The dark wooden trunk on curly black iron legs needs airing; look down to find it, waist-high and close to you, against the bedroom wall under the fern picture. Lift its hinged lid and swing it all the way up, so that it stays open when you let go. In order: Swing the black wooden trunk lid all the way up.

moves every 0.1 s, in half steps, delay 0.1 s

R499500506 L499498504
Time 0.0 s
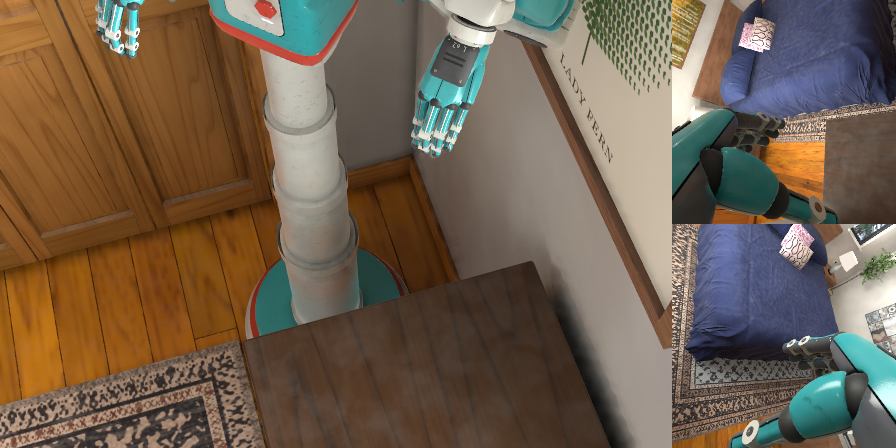C562 R446695415500600500451500413063t510492581i514569582m503570583r492570580l481569568e420684464 L516705393500600500549500587064t510508581i514431582m503430583r492430580l481431568e545712432

R499502506 L499500506
R499508504e505510497 L499506506e500506500
R499514504e505518497 L499516504e500514502
R499522506e505526497 L499522504e500522500
R499530506e503532497 L499528504e500528500
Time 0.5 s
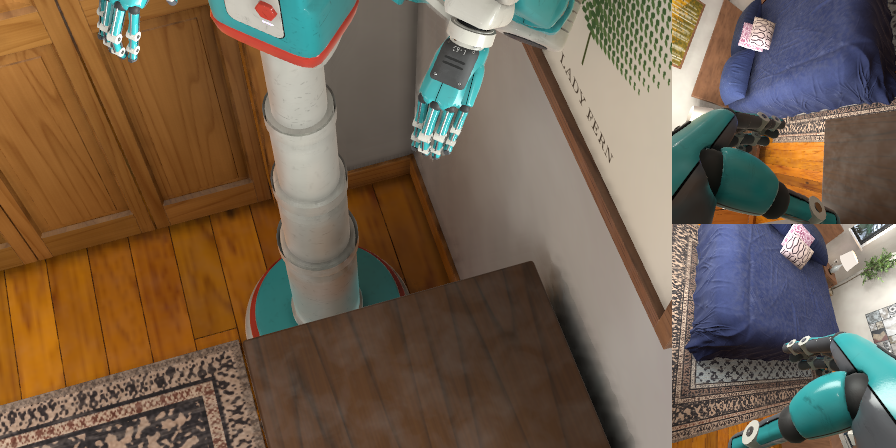C562 R446697415500600500451500413063t510492581i514569582m503570583r492570580l481569568e420687464 L516708393500600500549500587064t510508581i514431582m503430583r492430580l481431568e545715432

R499538506e503538497 L499536504e500536500
R499544504e501544496 L499544506e502544500
R499550504e497546495 L499550506e502550500
R499548506e497544495 L499548504e502546500
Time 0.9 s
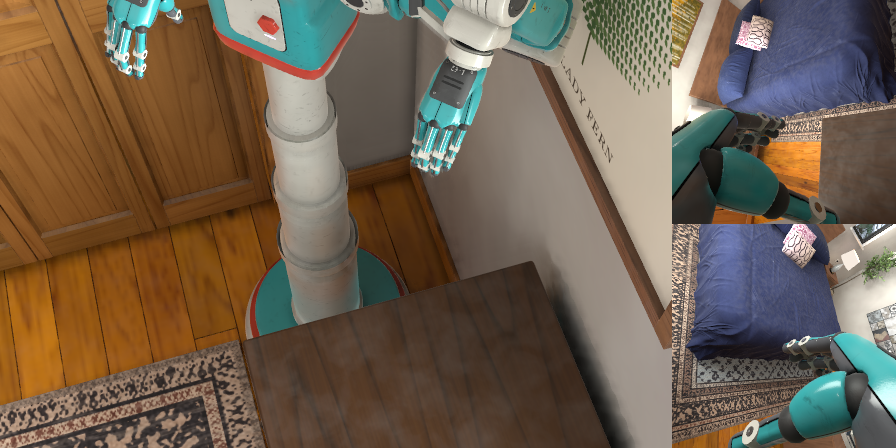C562 R446706415500600500451500413063t510492581i514569582m503570583r492570580l481569568e419695464 L516717393500600500549500587064t510508581i514431582m503430583r492430580l481431568e545724433

R497542505e501542496 L497542503e500540500
R497538505e503542497 L497538505e498538500
R499540504e505542497 L499538506e498538500
R499542504e503542497 L499538504e498540500
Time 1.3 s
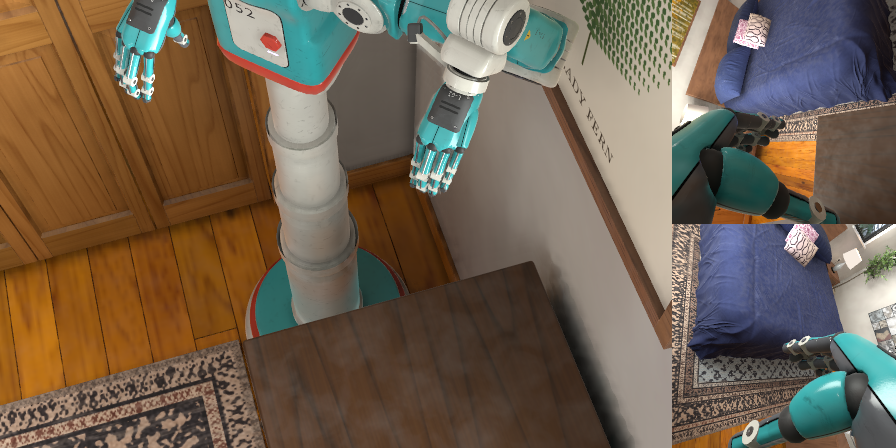C562 R445715415500600500451500413063t510492581i514569582m503570583r492570580l481569568e418704463 L516726393500600500549500587064t510508581i514431582m503430583r492430580l481431568e545733433

R499542506e501544496 L499540504e499542498
R499542506e501544496 L499544504e500544498
R499542504e503544497 L499542504e500542500
R499542504e503544497 L499540504e500542500
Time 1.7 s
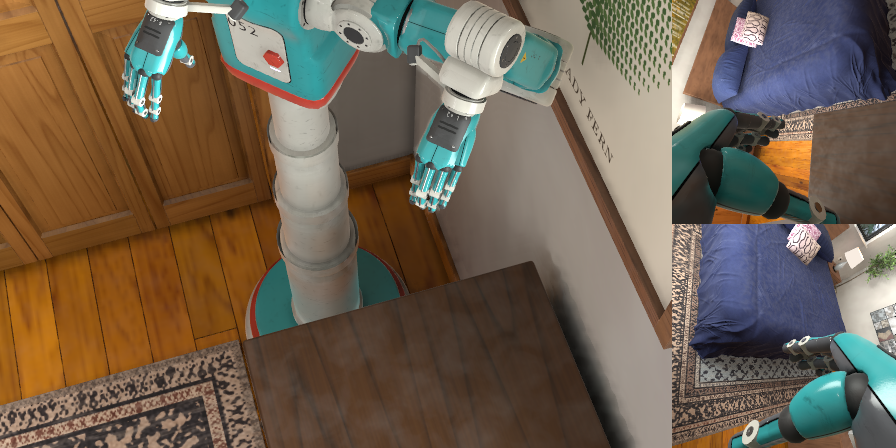C562 R445725415500600500451500413063t510492581i514569582m503570583r492570580l481569568e418713463 L516736393500600500549500587064t510508581i514431582m503430583r492430580l481431568e545743433

R499540504e503544497 L499540504e498540500
R499542506e501544496 L499542506e499544498
R499542506e501544496 L499540506e499542498
R499540504e503544495 L499540504e498540500
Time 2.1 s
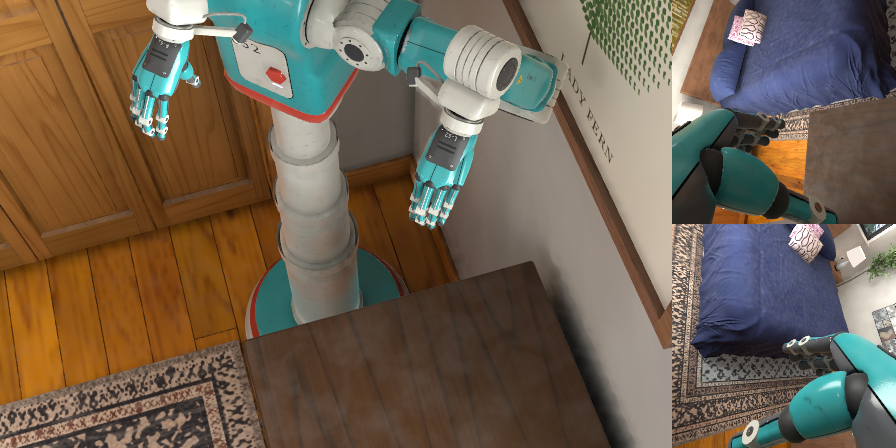C562 R446734415500600500451500413063t510492581i514569582m503570583r492570580l481569568e418723463 L516745393500600500549500587064t510508581i514431582m503430583r492430580l481431568e545752432

R499542504e503544495 L499542504e499542498
R499542504e503544497 L499540504e499542498
R499542504e501544496 L499542504e499542498
R499540504e501542496 L499540504e499540498
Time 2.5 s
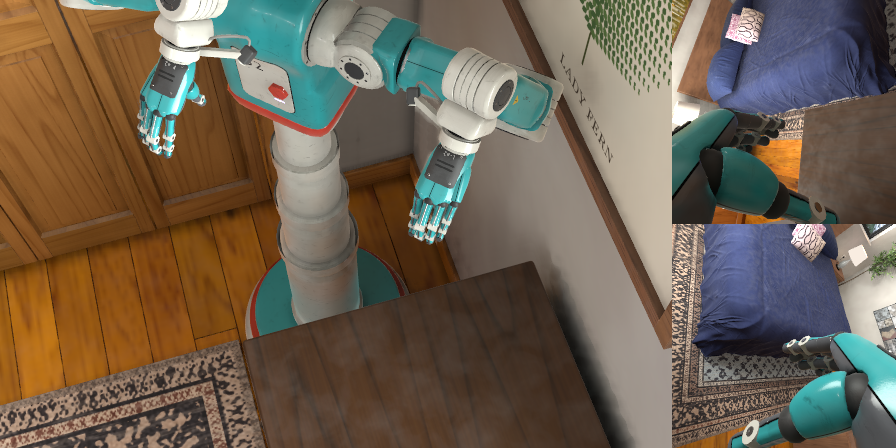C562 R446743415500600500451500413063t510492581i514569582m503570583r492570580l481569568e418732462 L516754392500600500549500587064t510508581i514431582m503430583r492430580l481431568e545761432

R499542506e499542496 L499540504e499542498
R499540506e501542496 L499538504e499540498
R499540504e501544494 L499540506e499540498
R499540504e501542494 L499540506e499542498
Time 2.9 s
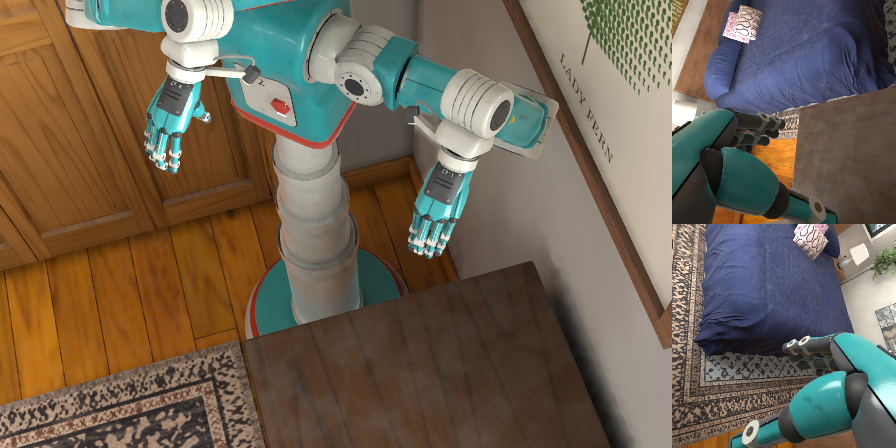C562 R445752415500600500451500413063t510492581i514569582m503570583r492570580l481569568e417741462 L516762392500600500549500587064t510508581i514431582m503430583r492430580l481431568e545770432

R499538504e503540497 L499538504e499538498
R499540504e501542496 L499538504e499540498
R499542504e501544494 L499540504e499542498
R499540504e501544494 L499542504e499542498
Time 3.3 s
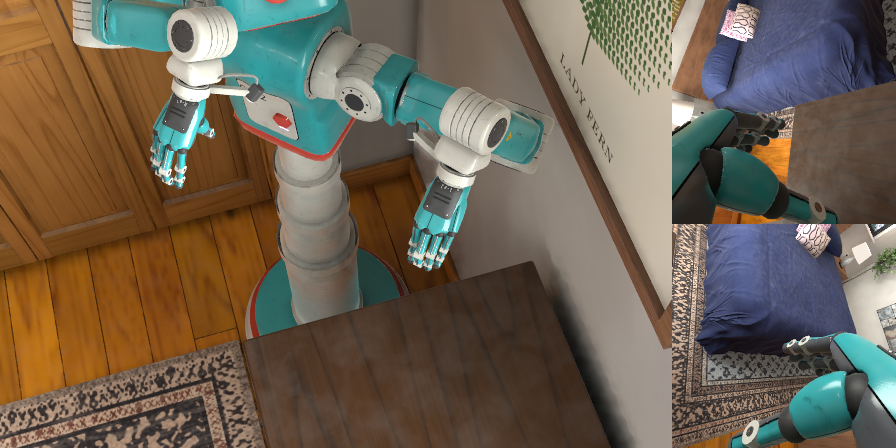C562 R446761415500600500451500413063t510492581i514569582m503570583r492570580l481569568e417749461 L516771393500600500549500587064t510508581i514431582m503430583r492430580l481431568e545779431

R499540504e501542496 L499540504e499542498
R499540506e499542496 L499540504e499542498
R499538506e501542496 L499538504e499540498
R499536504e503542495 L499534504e499536498
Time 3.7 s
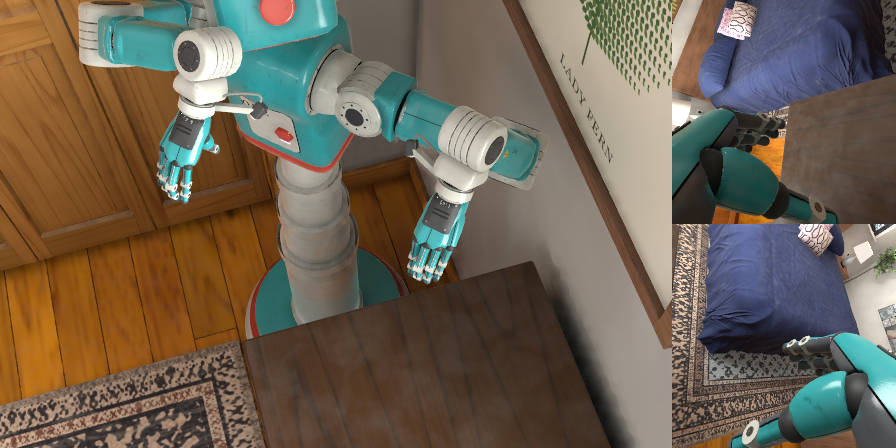C562 R446769415500600500451500413063t510492581i514569582m503570583r492570580l481569568e417758461 L516780393500600500549500587064t510508581i514431582m503430583r492430580l481431568e545788431

R499530504e505538495 L499530504e498530500
R499522504e507532498 L499522506e498524501
R499516506e504520499 L499514506e500516502
Re502510499 L501506504
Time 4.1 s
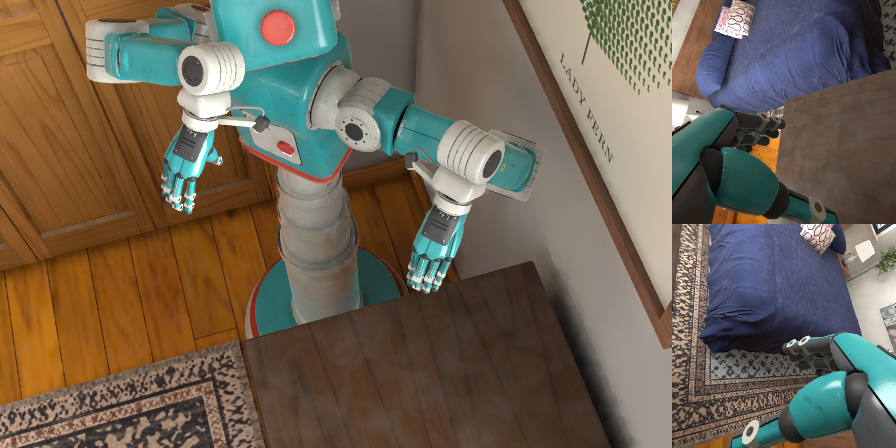C562 R446775415500600500451500413063t510492581i514569582m503570583r492570580l481569568e417764461 L516786393500600500549500587064t510508581i514431582m503430583r492430580l481431568e544793431

R499502504 L499502504
hold
hold
L488526489494498501500t500498501i500502501m500502500r500502500l500502501
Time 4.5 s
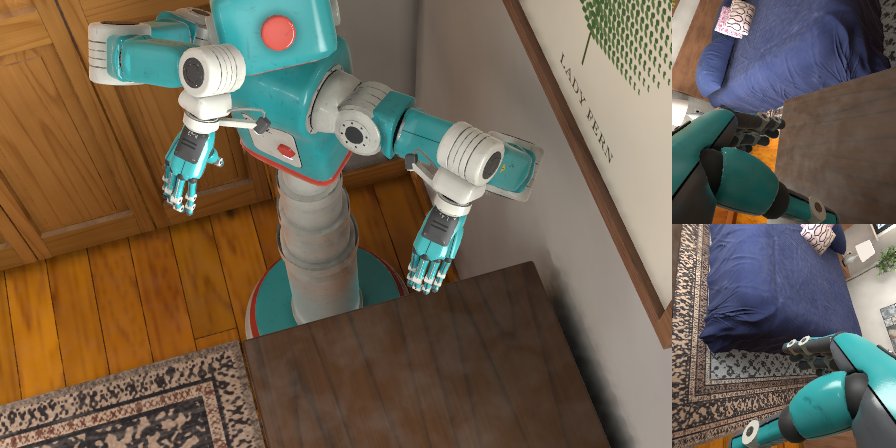C562 R446776415500600500451500413063t510492581i514569582m503570583r492570580l481569568e417765461 L516786393500600500549500587064t510508581i514431582m503430583r492430580l481431568e544794431

L477552474485496503500t500495501i500505501m500505500r500505500l500503502
L465572465481494504500r500505500
L453580464479494503500t500495500i500505500m500505500r500505500l500502501
L444582466476494505500t500496500i500504500m500504500r500504500l500503502
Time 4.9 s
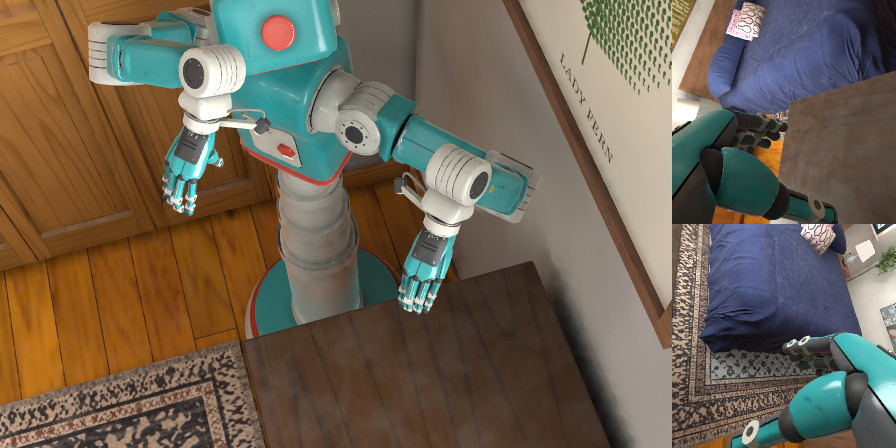C562 R446776415500600500451500413063t510492581i514569582m503570583r492570580l481569568e417765461 L511798386498599490546510588058t510503582i514436583m503435583r492434580l481434569e542809426

L439580471478494507500t500488501i500505501
L434578476478492507500t500499500i500501500m500502500r500502500
L427574480478492507500t501484499i500507500m500504500
L420570489480494507500t500504499i500499499m500501500
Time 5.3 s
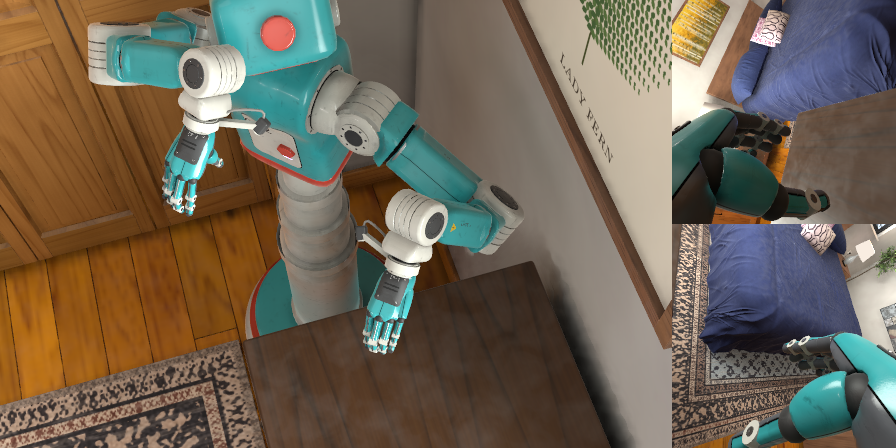C562 R446776415500600500451500413063t510492581i514569582m503570583r492570580l481569568e417765461 L497816379495596473540526588047t510496583i514440584m503438583r492438580l482438571e538823426

L417568494480494507500
L414564500479494509500e457550490
L412560508479494511500m500499500
L408556515479494511500
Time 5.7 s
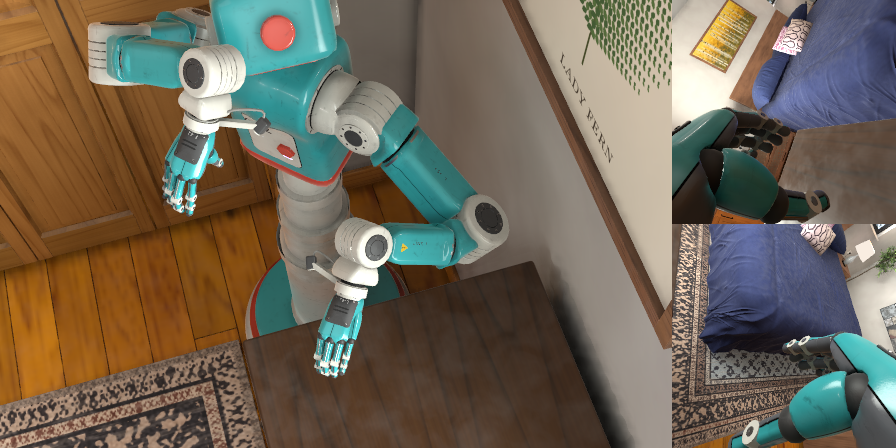C562 R446776415500600500451500413063t510492581i514569582m503570583r492570580l481569568e417765461 L479830377491591459534542584050t510498582i514439583m503439583r492438580l482438571e530834425

L409552519479492509500
L409550527477492509500
L410550534475492510500
L412550542471492511500
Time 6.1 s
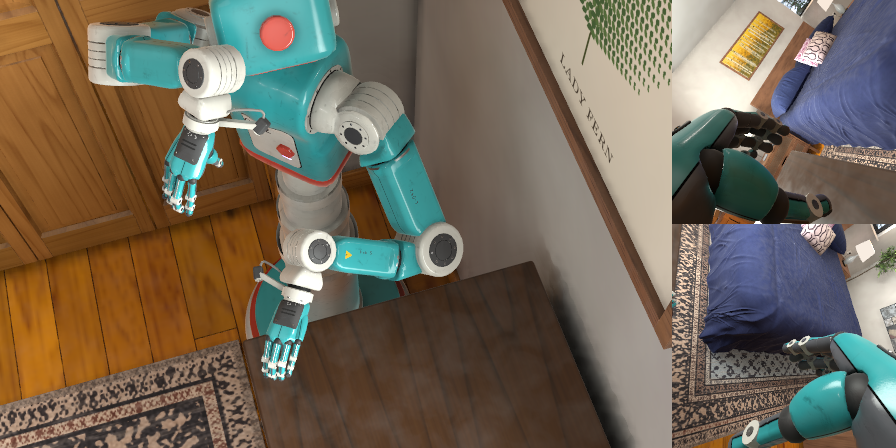C562 R445776415500600500451500413063t510492581i514569582m503570583r492570580l481569568e418765461 L459841381487582445526557578051t510499582i514439583m503439583r492438580l482438571e513848429

L418550548469490511500
L432546552465490508500e445532549
L446544553463488508500e457520543
L465540551463488508500
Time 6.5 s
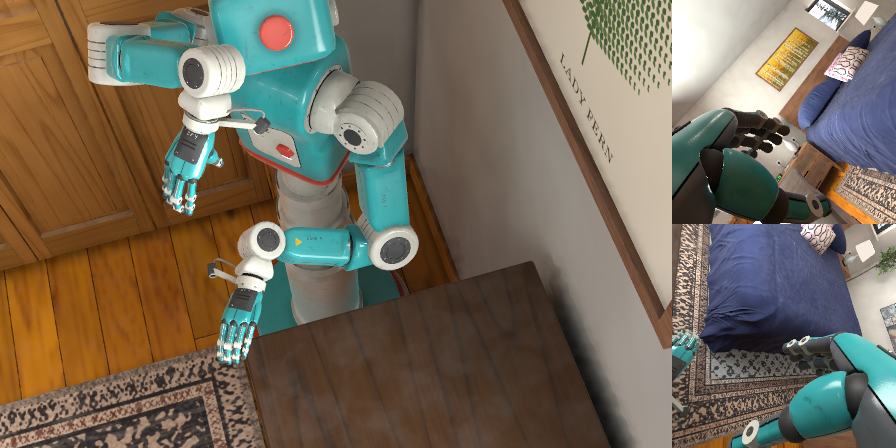C562 R445776415500600500451500413063t510492581i514569582m503570583r492570580l481569568e418764461 L443852391486566426516575564051t510499582i514439583m503439583r492438580l482438571e501856440

L480538549464490506500
L496536544464490504500
L509536541464488504500
L520534536463488501500
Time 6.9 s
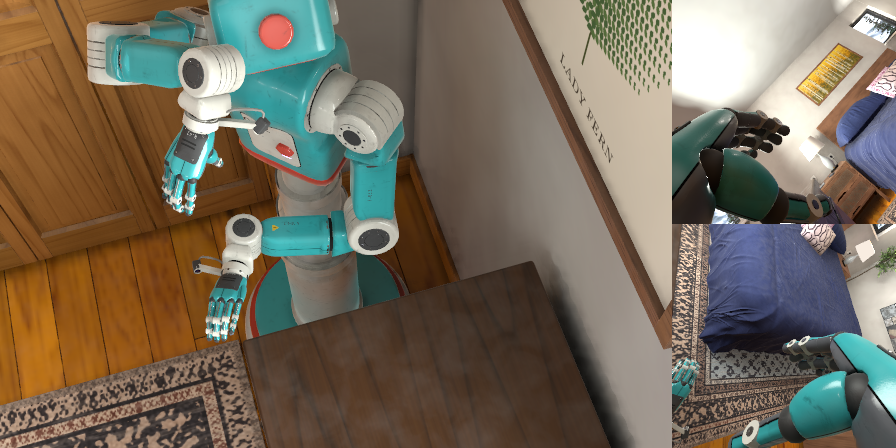C562 R445776415500600500451500413063t510492581i514569582m503570583r492570580l481569568e418764461 L439859400490544411508590543051t510499582i514439583m503439583r492438580l482438571e497858446

L530534530463488501500
L540534524465488502500
L545532517465488500500
L545528509469488501500
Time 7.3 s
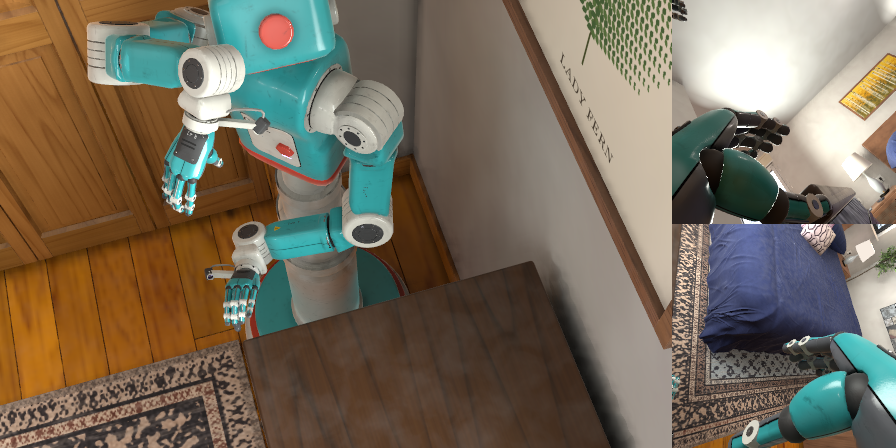C562 R445776415500600500451500413063t510492581i514569582m503570583r492570580l481569568e418764461 L446866406498518402505598518051t510499582i514439583m503439583r492438580l482438571e497858449

L543524502473490500500
L537516492479492501500
L528510486484494500500
L517506490492496500500
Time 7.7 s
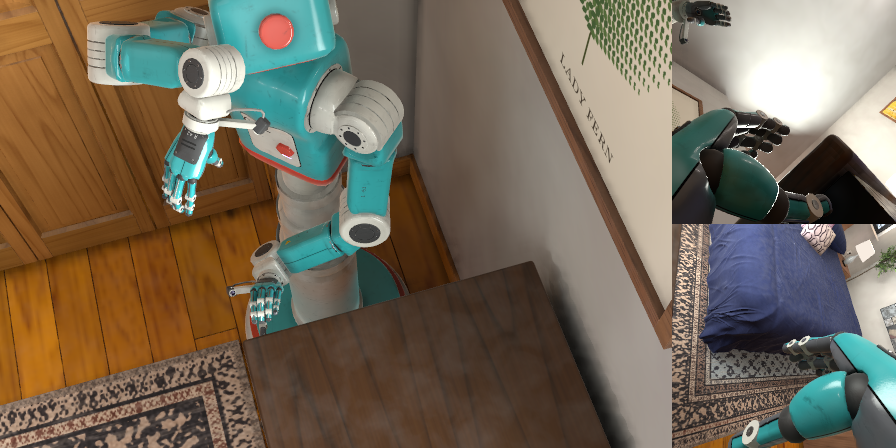C562 R445776415500600500451500413063t510492581i514569582m503570583r492570580l481569568e418764461 L455871405504499400503600500051t510499582i514439583m503439583r492438580l482438571e495858448

hold
hold
hold
hold
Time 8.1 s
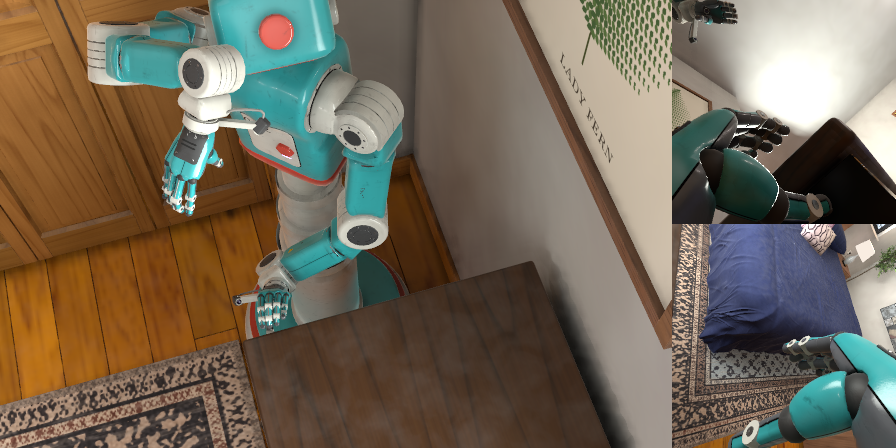C562 R445776415500600500451500413063t510492581i514569582m503570583r492570580l481569568e418764461 L456871404506497400504600497051t510499582i514439583m503439583r492438580l482438571e495858447

hold
hold
L499496504
hold
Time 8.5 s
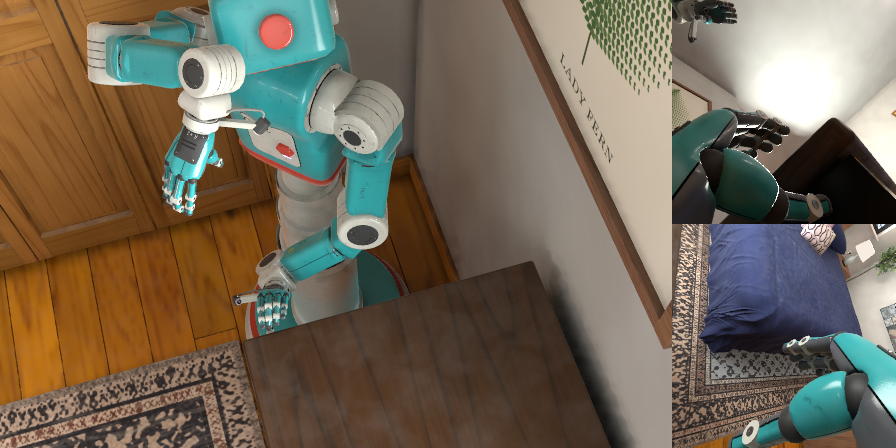C562 R445776415500600500451500413063t510492581i514569582m503570583r492570580l481569568e418764461 L456871404506497400504600498051t510499582i514439583m503439583r492438580l482438571e495858447

L501498502
hold
hold
L500498498
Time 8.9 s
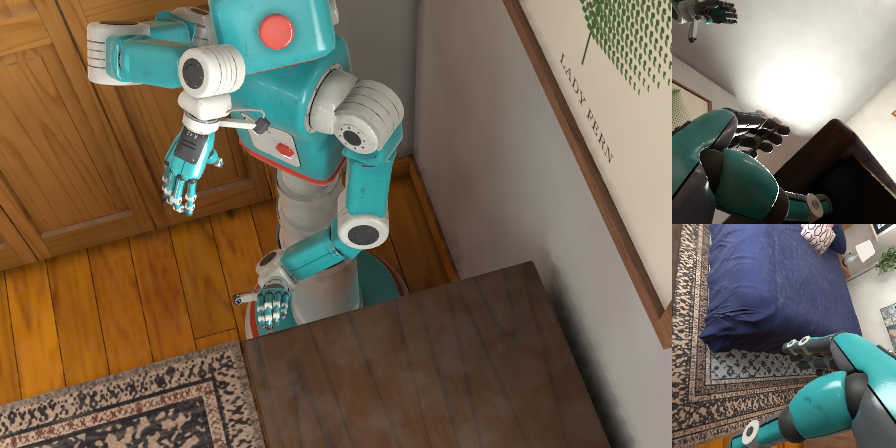C562 R445776415500600500451500413063t510492581i514569582m503570583r492570580l481569568e418764461 L456871404506497400504600498051t510499582i514439583m503439583r492438580l482438571e495858447

L502498492
L504498491
L504498491
L504498491
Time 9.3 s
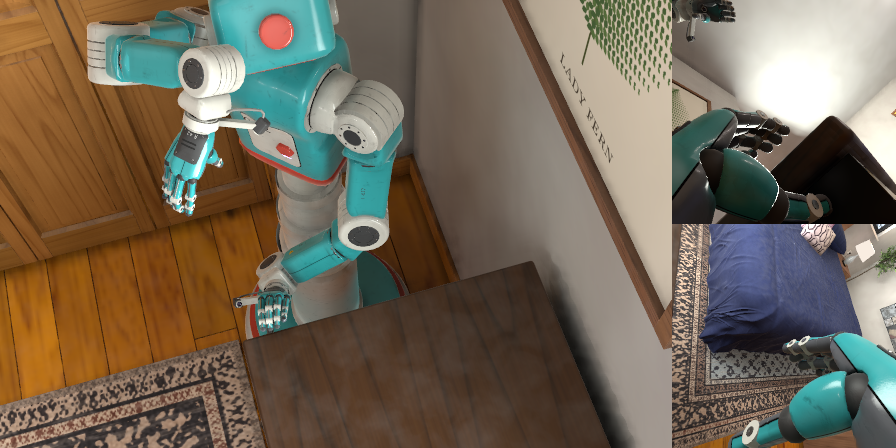C562 R445776415500600500451500413063t510492581i514569582m503570583r492570580l481569568e418764461 L457871402506497400504600498051t510499582i514439583m503439583r492438580l482438571e495857446

L500498502
hold
hold
hold
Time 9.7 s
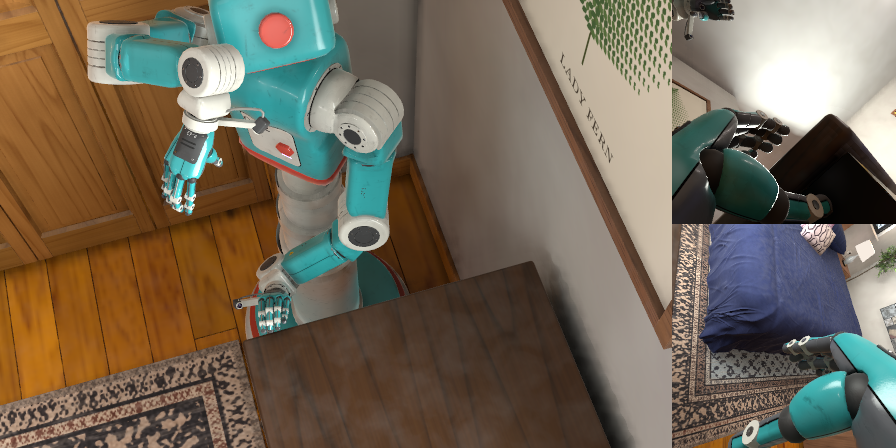C562 R445776415500600500451500413063t510492581i514569582m503570583r492570580l481569568e418765461 L457871402506498400504600498051t510500582i514439583m503439583r492438580l482438571e495857446

hold
hold
L501498502
L502492500
